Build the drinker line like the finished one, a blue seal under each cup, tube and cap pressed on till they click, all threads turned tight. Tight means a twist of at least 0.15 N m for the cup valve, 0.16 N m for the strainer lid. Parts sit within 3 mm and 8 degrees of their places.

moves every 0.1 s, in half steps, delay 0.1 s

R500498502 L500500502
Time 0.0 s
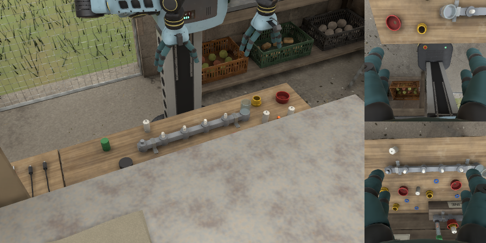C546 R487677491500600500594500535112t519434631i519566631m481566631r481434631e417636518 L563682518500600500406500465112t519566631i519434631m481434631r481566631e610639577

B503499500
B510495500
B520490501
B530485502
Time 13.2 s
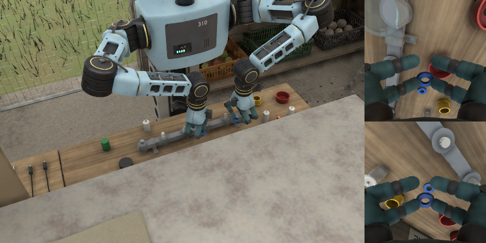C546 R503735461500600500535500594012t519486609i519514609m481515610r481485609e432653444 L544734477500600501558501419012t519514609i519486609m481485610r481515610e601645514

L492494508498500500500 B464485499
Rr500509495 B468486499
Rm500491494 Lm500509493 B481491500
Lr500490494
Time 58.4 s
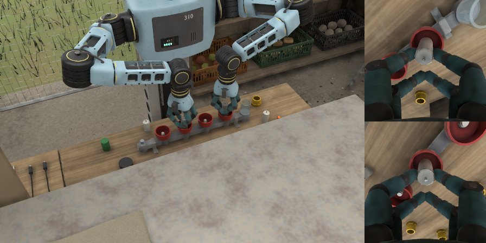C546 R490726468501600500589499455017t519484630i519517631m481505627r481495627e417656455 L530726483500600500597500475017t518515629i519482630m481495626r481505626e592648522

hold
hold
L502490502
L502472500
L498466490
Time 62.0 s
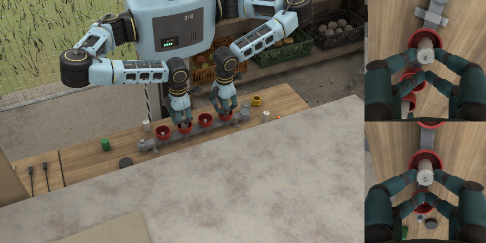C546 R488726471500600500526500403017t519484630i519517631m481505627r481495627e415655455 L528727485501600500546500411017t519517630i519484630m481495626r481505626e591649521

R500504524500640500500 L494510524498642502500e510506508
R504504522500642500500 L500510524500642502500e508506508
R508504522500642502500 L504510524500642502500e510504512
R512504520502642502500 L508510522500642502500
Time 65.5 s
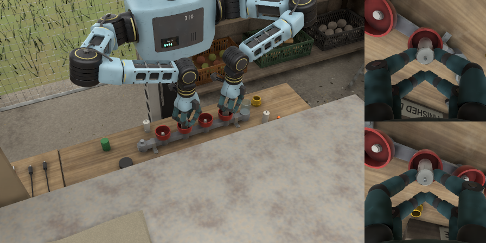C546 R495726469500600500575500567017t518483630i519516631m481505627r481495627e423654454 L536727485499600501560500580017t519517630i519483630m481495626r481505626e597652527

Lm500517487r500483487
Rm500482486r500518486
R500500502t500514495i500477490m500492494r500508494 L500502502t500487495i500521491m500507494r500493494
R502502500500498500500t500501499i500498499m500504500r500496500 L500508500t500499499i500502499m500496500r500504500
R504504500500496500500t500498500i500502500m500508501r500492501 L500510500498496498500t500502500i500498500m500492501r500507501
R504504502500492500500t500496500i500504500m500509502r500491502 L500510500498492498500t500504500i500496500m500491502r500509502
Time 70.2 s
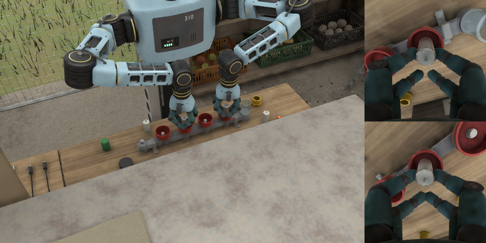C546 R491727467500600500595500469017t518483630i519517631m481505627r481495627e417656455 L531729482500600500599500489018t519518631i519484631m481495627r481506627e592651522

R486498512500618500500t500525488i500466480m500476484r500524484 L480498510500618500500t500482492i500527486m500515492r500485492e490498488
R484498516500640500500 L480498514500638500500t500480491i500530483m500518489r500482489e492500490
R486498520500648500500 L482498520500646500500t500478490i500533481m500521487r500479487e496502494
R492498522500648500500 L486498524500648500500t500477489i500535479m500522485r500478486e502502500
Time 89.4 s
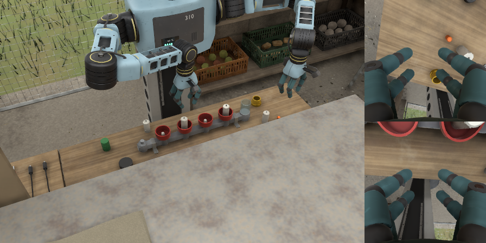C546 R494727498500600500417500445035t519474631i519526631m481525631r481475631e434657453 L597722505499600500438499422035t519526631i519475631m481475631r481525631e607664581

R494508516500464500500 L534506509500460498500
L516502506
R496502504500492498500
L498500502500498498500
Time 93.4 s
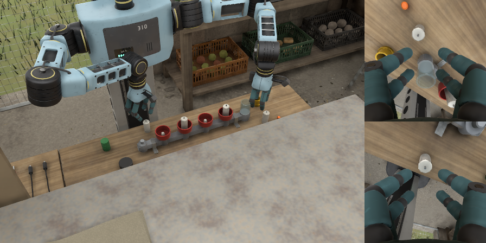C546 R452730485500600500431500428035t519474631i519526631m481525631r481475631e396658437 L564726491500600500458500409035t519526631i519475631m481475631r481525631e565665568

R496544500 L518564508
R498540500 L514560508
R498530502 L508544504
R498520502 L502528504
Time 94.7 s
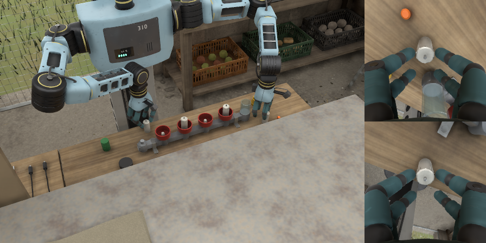C546 R452740485500600500431500428021t519481630i519518630m481518629r481482629e397663437 L567740492500600500458500409021t519519631i519481630m481482630r481518630e566665567

Rt500497501i500503501m500499502r500500502 Lt500501501i500497501m500502502r500498502
Rm500498501r500502501 Lt500502500m500503501r500497501
Ri500502500m500497501r500504501 Lt500493498i500508498m500506498r500494498
Rt500509497i500488496m500491496r500509496 Lt500484494i500521492m500517492r500483492
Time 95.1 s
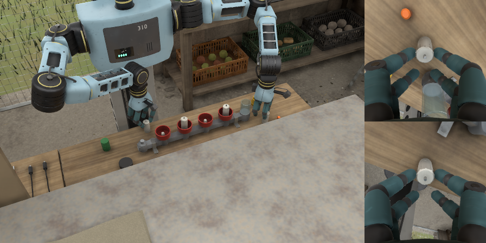C546 R452740485500600500431500428026t519479631i519521631m481516631r481483631e397663437 L567740492500600499458499409024t519519631i519479631m481484631r481515631e566665567

Rt500518494i500476491m500480491r500520491 Lt500478490i500531485m500526485r500474485
Rt500501501i500500501m500500501r500500501 Lt500479490i500532483m500523486r500477486
Rt500505499i500490497m500495499r500505499 Li500533482m500518489r500482489
Rt500512495i500478491m500486493r500514493 Lt500485495i500526489m500511495r500489495
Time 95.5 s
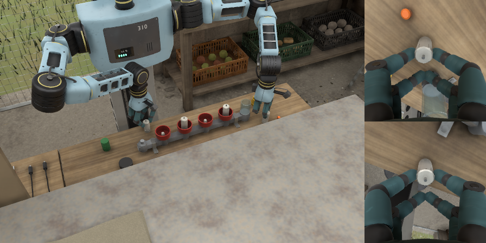C546 R452740485500600500431500428020t519482631i519519631m481508629r481492629e397663437 L567740492500600500458500409018t519515630i519481631m481494626r481505626e566665567

Rt500519491i500470484m500476485r500524485 Lt500491497i500517494m500502499r500498499
R496498500r500521487 L498496500
R496484500t500520492i500469484m500478487r500522487 L498480500m500503499r500497499
R498466500500496498500 L496458500500498500500
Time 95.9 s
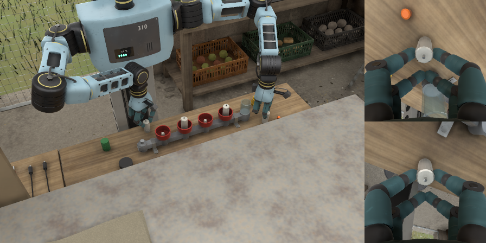C546 R452739485500600500431500428017t519484630i519517630m481505628r481495628e397662437 L567739492500600500458500409019t519516631i519481631m481493627r481506627e566665567

R504438492500480500500 L484422496500484500500
R510420482500460500500 L466394489500468500500
R519418468500434500500 L440388479502442500500t500488496i500521492m500507497r500493497
R523432458500416500500 L417396469502422500500t500486495i500524490m500510495r500490495
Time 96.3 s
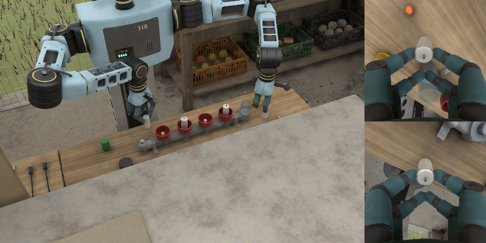C546 R454729483500600500442500419017t519484630i519517630m481505628r481495628e394656437 L564726491500600499469499405019t519516631i519481631m481493627r481506627e565664567

R527450452500402500500 L401418464502404500500t500484493i500526488m500512493r500488493
R529464447500398500500 L393436460500396500500t500483492i500528486m500514492r500486492e509462434
R529474447500396500500 L389456458500390502500t500481492i500530485m500516491r500485491
R529480449500396500500 L387468458500388502500t500481492i500532484m500517491r500483490
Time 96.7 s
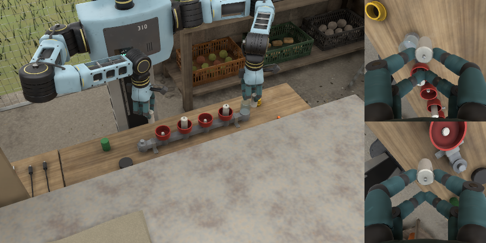C546 R459720474500600500495500400017t519484630i519517630m481505628r481495628e392654437 L548712485501600499525499403018t519515630i519481631m481494627r481505627e567659557

R529486449500396500500t499519492i500470485m500479487 L385482458500386502500t500481491i500532483m500517490
R529492449500396500500 L383494458500386502500
R529496449500398498500e506500500 L385508460500388502500t500482492i500531485m500516491
R527498452500402498500e508504500 L391520460500392502500
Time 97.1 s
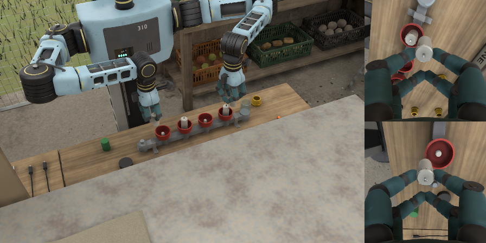C546 R464718465499600501554501416017t518484630i519517631m481505628r481495628e394655437 L529709477501600500580499440017t519515630i519482631m481494627r481505627e567652541

R523500458498412498500e508504500 L405532468500408502500
R519502466498426498500 L424542473498426502500
R514504478498448498500 L450542485498452502500i500530485r500484491e485498450
R508506488500466500500 L472536492498474502500e492500472
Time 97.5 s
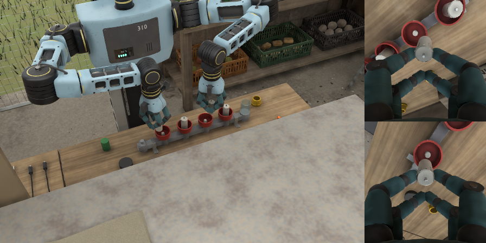C546 R468718457500600500588500453017t518484630i519517631m481505628r481495628e395656437 L514715472501600500599499488017t519515630i519482631m481494627r481505627e563650527

R504504494 L488522498
Lt500485494i500527487m500512493r500488493
R498500500498498498500 Lt500490497i500518493m500504498r500496498
R498500502 Lt500493498i500516494m500501499r500499499
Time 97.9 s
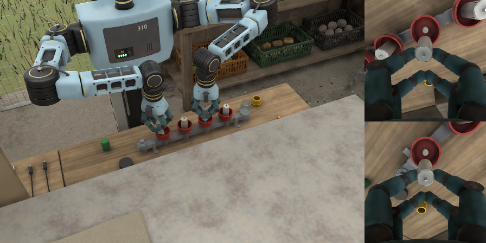C546 R469719456500600501593501463017t518484630i519517631m481505628r481495628e395656437 L512719471500600500600500495017t519515630i519482631m481494627r481505627e563650526

hold
L498500502i500515494m500502499r500498499
R500500508 L498502508t500491497
R502502514 L500504514
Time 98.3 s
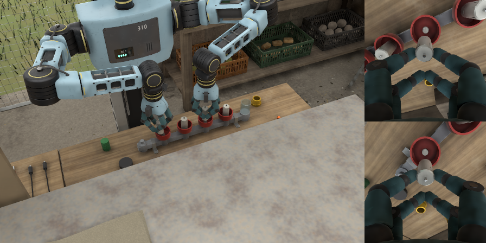C546 R469719456500600500593500463017t518484630i519517631m481505628r481495628e395656437 L512719471500600500600500495018t519516631i519482631m481493627r481506627e563650526

R504506520 L500506518
R506510522 L500508520
R504514518 L498512516
R502516512 L498516512502500500500
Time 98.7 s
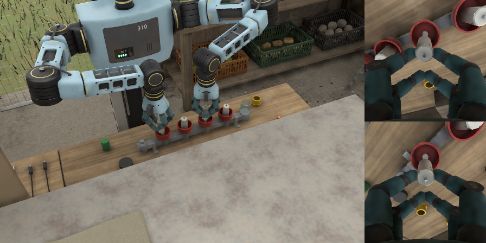C546 R470720459500600500593499463017t518484630i519517631m481505628r481495628e398657437 L512720474500600499600500495018t519516631i519482631m481493627r481506627e564651528

R500518506 L498520506
R498520502 L498520502
R498520500t501518492i499470484r500521487 L498518500
R498518502 L498516502
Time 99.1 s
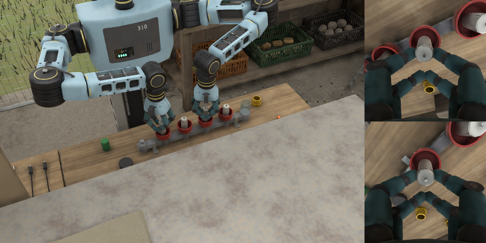C546 R471724460500600500593500463017t518484630i519517631m481505628r481495628e398659437 L512724475500600500600500495018t519516631i519482631m481493627r481506627e564652528

R498514502 L498514502
R498510502500500500500t500519492i499469484r500522487 L498512502
R498506502i499469483m500478486r500522486
Ri499469483 Lt500490496i500517493m500504498r500496498
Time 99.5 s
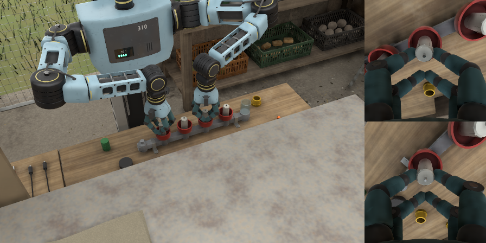C546 R471726460500600500593500463017t519483630i519517630m481505628r481495628e398659437 L512726475500600500600500495018t519516631i519482631m481493627r481506627e564653527

Ri499470484 Lt500487495i500520492m500507497r500493497
Lt500485494i500523490m500510495r500489495
Lt500483493i500526488m500514493r500486493
R498502502500504500500 L498502502498502500500t500479491i500531484m500518490r500482490
R494502502500524500500 L494502502498522500500t500478490i500532483m500519489r500481489
R492502504500550500500 L490502502500548500500t500479490r500482489
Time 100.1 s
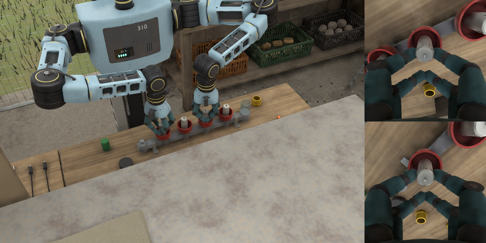C546 R471726460501600500591500459017t519483630i519517630m481505628r481495628e398660437 L512726475500600500600500492017t519516631i519483631m481494627r481505627e564653527

R488504508500584500500 L482502506500586500500t500480491i500531484m500518490
R486504514500612500500 L478502508500614500500i500530484m500517490r500483490e496496488
R486502518500632500500 L478502514500632500500e496496492
R488502520500638502500e500496500 L480502518500640500500e498496496
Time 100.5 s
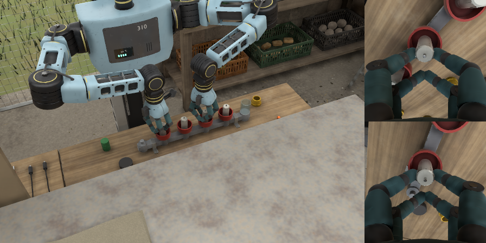C546 R469726462501600500554499416017t519484630i519517630m481505628r481495628e397660437 L509726475500600500578500438017t519515631i519482631m481494627r481505627e563653526

R492502522500640502500e506496500 L484500522500642500500e500498502
R496502522500640502500e512498502 L488500524500642502500
R502504522500640500500e512496502 L494502524500640502500
R506504520500640500500 L498502526500640500500
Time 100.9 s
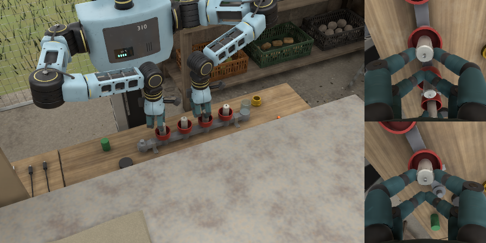C546 R468726465500600500474500403017t519483630i519517630m481505628r481495628e398659437 L507726479500600500505500400017t519515631i519482631m481494627r481505627e563653527

R510502518502640500500 L504502524500640500500
R512502516502640500500 L508502522500640500500e508504524
R516502512502642500500 L512500520500640500500e508500528
R518504508500642500500 L516500516500640500500
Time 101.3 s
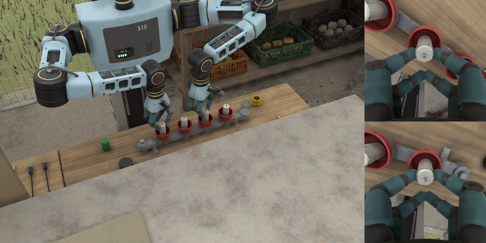C546 R471726468500600500411500454017t519483630i519517630m481505628r481495628e401659438 L508726483500600500429500429017t519515631i519482631m481494627r481505627e565654531

R518502504500640500500 L520502512500640500500
R518502500500640500500 L522502508502640500500
R518502496502640500500 L522500502502640500500e506504522
R516502492502640500500 L522500498500642500500e500500514
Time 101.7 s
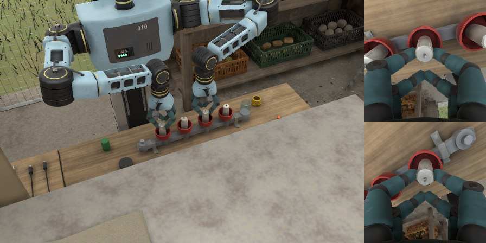C546 R474726468500600500406500535017t519483630i519517630m481505628r481495628e405659439 L512727485500600500400500505017t519515631i519482631m481494627r481505627e566655536

R514502488500640500500 L520502492500640500500
R510504484500640500500 L518502488500640500500
R506502482500642498500 L514500484500640500500
R502502480500642498500 L510500480500642500500e496498488
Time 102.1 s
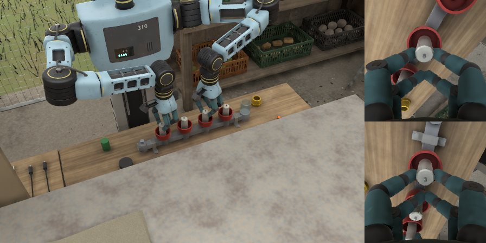C546 R477727466500600500463500593017t519483630i519517630m481505628r481495628e406659439 L516727483500600500437500578017t519515631i519482631m481494627r481505627e567655538

R498502480500640498500 L506500478500642500500e496494484
R494502480500638500500 L502500476500638498500e498494482
R492502484500622500500 L498500480500622498500e496494480
R490502488500600500500 L494500484500598500500
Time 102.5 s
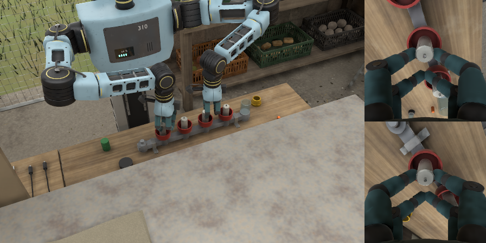C546 R477727462500600500541500591017t519483630i519517630m481505628r481495628e405659439 L517727479500600500514500599017t519515631i519482631m481494627r481505627e566654535

R492502492500564500500 L494500490500562500500
hold
R496502500
hold
